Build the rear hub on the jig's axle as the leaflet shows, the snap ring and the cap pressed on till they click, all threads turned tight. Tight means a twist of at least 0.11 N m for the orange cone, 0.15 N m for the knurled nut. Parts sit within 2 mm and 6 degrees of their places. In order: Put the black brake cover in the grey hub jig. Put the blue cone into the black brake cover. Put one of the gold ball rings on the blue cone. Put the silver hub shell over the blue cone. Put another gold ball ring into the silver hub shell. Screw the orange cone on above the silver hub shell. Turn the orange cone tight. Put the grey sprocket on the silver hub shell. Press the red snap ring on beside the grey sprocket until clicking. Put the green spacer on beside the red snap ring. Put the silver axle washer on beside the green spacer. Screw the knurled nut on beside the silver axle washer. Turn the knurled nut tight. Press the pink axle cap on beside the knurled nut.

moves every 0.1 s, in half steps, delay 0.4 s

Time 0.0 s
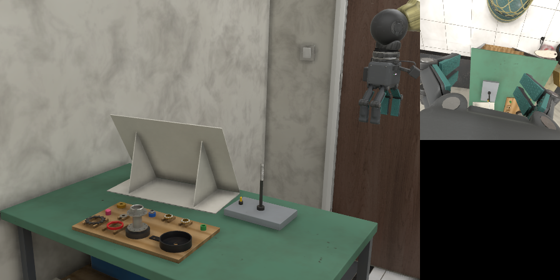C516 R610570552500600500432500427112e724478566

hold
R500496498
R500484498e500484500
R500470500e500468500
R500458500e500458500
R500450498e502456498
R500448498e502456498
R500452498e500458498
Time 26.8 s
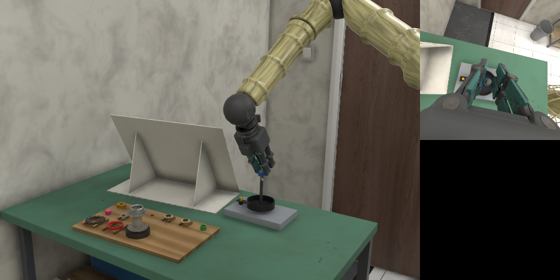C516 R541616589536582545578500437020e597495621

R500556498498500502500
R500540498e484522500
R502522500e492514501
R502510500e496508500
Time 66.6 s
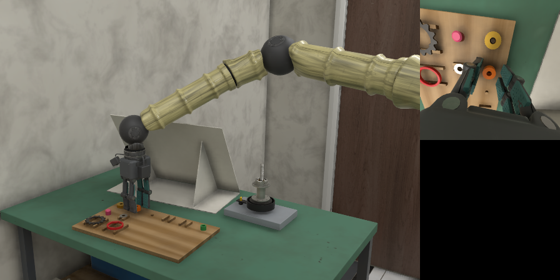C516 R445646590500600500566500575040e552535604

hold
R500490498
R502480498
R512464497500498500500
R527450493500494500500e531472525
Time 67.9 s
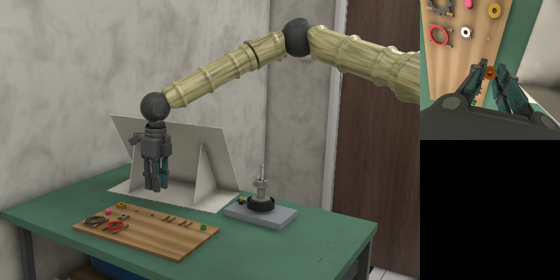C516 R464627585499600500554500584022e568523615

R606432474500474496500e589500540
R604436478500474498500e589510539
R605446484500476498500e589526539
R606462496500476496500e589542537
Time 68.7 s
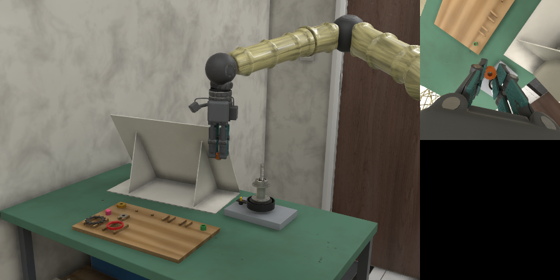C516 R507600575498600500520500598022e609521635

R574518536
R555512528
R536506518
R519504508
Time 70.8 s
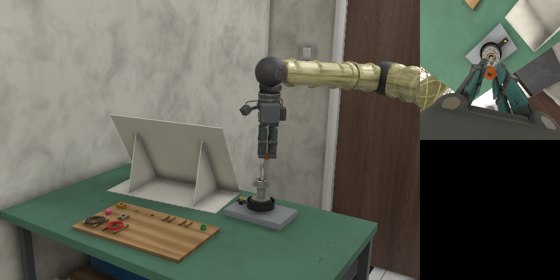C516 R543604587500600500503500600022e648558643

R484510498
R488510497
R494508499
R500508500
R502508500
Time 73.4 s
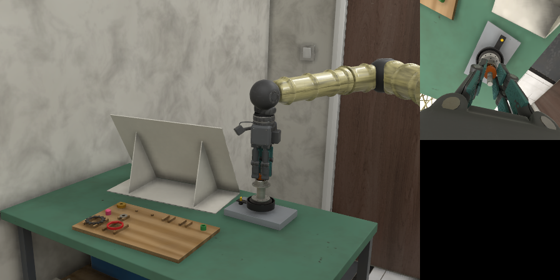C516 R540620587500600500546500589022e645555644

R500502496500604500500
R500502496500604500500
R500502496498606500500
R500502496498604500500
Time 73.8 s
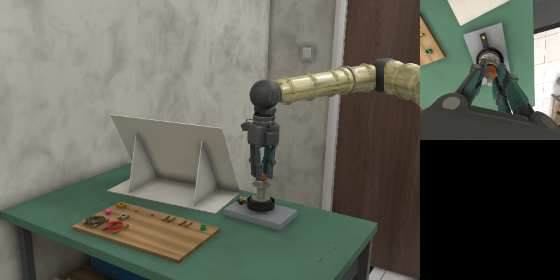C516 R540620587500600500595500531022e645555644

R500502496498604500500
R500502496498604500500
R500502496498604500500
R500502496498604500500
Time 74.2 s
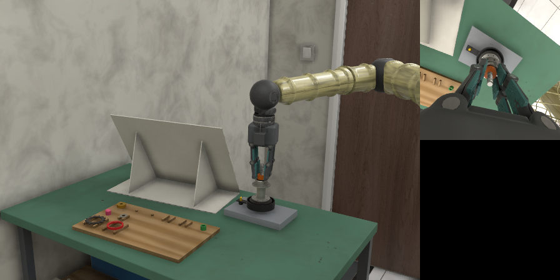C516 R540620587500600500589500455022e645555644

R500502496498604500500
R500502496498604500500
R500502496498606500500
R500502496498606500500
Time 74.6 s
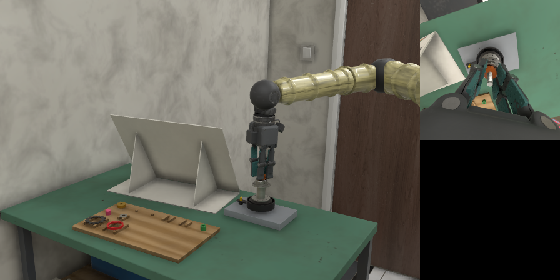C516 R540620587500600500532500405022e645555644

R500502496498604500500
R500502496498604500500
R500502496498604500500
R500502496498604500500
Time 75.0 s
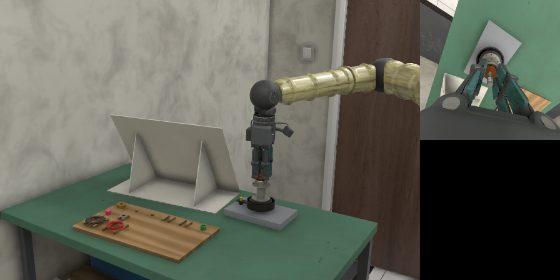C516 R540620587500600501455501411022e645555644

R500502496498604500500
R500502496498602500500
R500502496498588502500
R500502496500568502500
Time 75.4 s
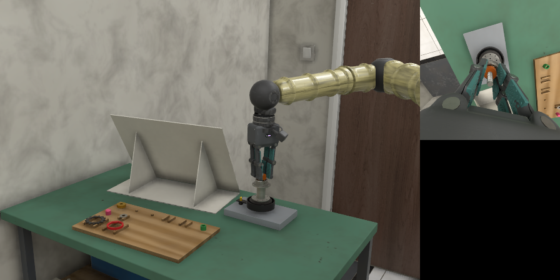C516 R540620587501600500405501468022e645555644

R500502496500540500500
R500502496498516500500
hold
hold
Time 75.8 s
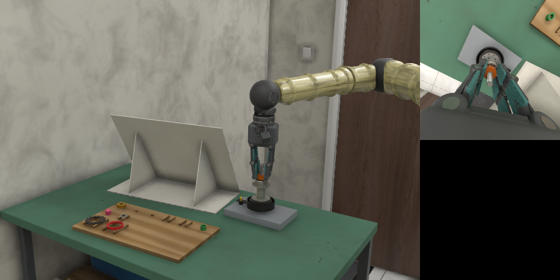C516 R540620587500600500408500539022e645555644

R500498498500500500500 B500500500
hold
hold
hold
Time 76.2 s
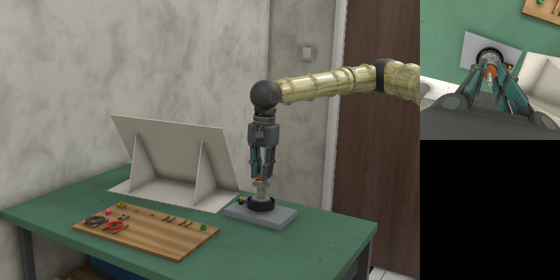C516 R540620587500600500417500555022e645555644

R500500498500484500513
R500502496500464500500
R500502496500436500500
R500500498500412500500
R500498500500400500500
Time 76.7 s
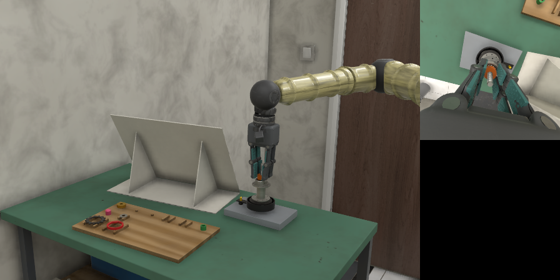C516 R540620587500600500417500555022e645555644

R500498500500398500500
R500500498502396500500
R500500498502396500500
R500498498500398500500
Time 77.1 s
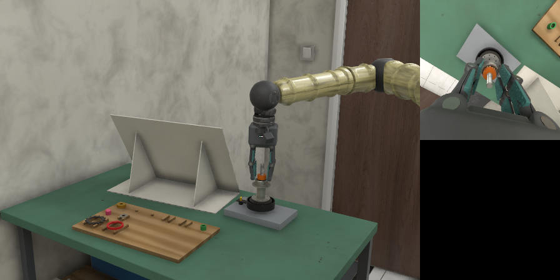C516 R539620587500600500401500513035e645555644

R500498500500398500500
R500500500500396502500
R500500498500398502500
R502498498502398500500
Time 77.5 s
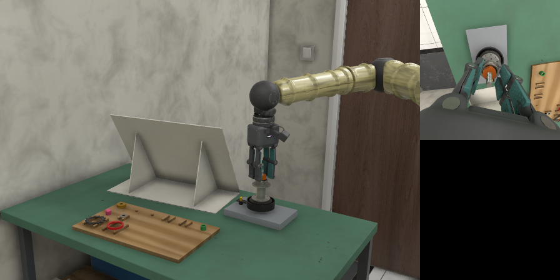C516 R539620587500600500415500447035e645555644

R500498498502396500500
R500500498500398500500
R500500498500398500500
R500498500502398500500
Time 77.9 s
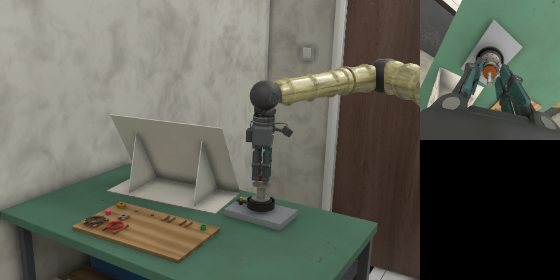C516 R539620587500600500486500401035e645555644

R500498500502398502500
R500498498500396502500
R502500498500396500500
R500500498502398500500
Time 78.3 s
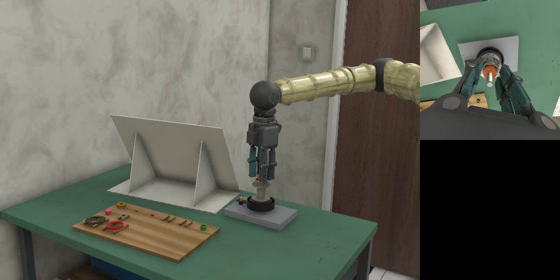C516 R539620587500600500560500420035e645555644

R500500498502398500500
R500498498500398500500
R500498500500398500500
R500498500500398500500
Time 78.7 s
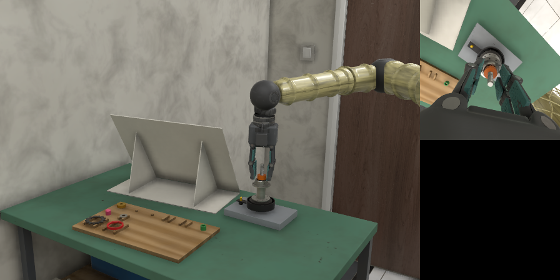C516 R539620587500600500599500486035e645555644

R500500498500396500500
R502500498500398502500
R502500498502414502500
R500498500502434500481
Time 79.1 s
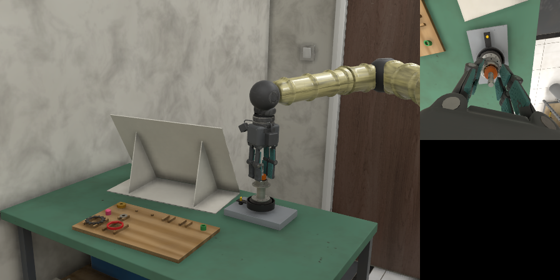C516 R539620587500600500581500559035e645555644

R500498498500474500500
R500500498500516500500
R500500498500554500500
R500500498498584500500
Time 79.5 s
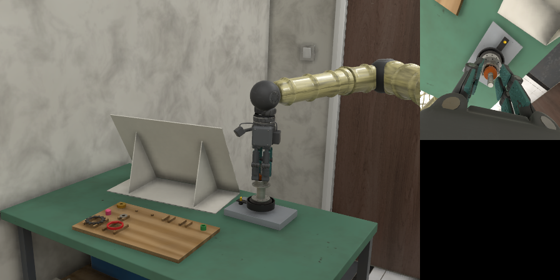C516 R540620587500600500520500598035e645555644

R500500496498598500500
R500500496500602500500
R500500496498602500500
R500500496498600500500
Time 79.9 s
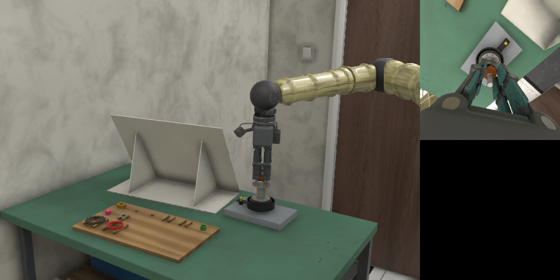C516 R540620587500600500518500598022e645555644

R500500496498600500500
R500500496498602500500
R500500496498600500500
R500500496500600500500
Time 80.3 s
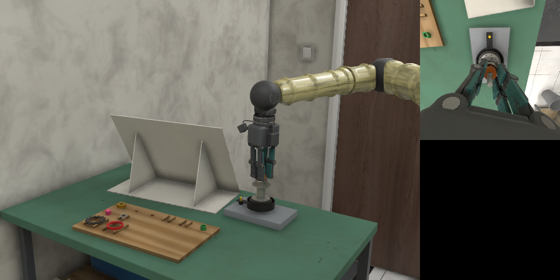C516 R540620587500600500585500553022e645555644

R500500496500602500500
R500500496498602500500
R500500496498600500500
R500500496498600500500
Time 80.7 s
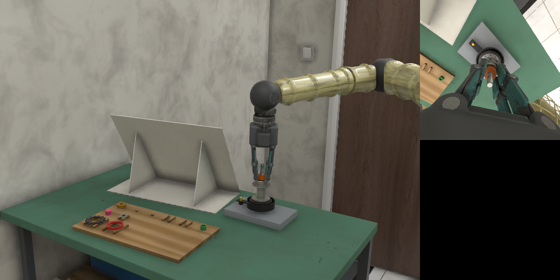C516 R540620587500600500598500481022e645555644

R500500496498600500500
R500500496498600500500
R500500496498602500500
R500500496498602500500
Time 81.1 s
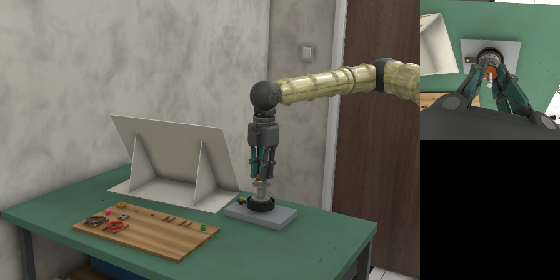C516 R540620587500600500558500419022e645555644

R500500496498600500500
R500500496498600500500
R500500496498600502500
R500500496498602502500
